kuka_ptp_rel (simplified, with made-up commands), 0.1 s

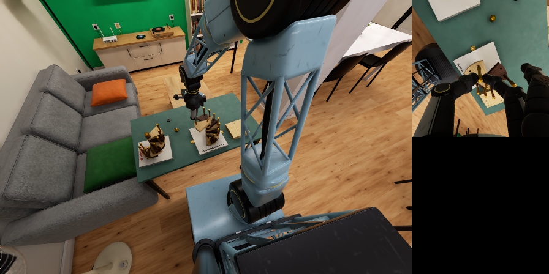R joints -7 14 6 123 -4 40 36, 576 101 1029, 5 -2 -100, 94 -35 6, 5, tips 0 -16 175, 30 95 176, 0 13 178, -30 94 176. Torso joints 499. Base. Camera 9 185 1638, 54 -14 -83, -25 -97 0

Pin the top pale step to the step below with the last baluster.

PTP_REL {A1 -0.20, A2 0.46, A3 -0.34, A4 -0.57, A5 -0.32, A6 -0.17, A7 0.90}
GRIP(0.0)
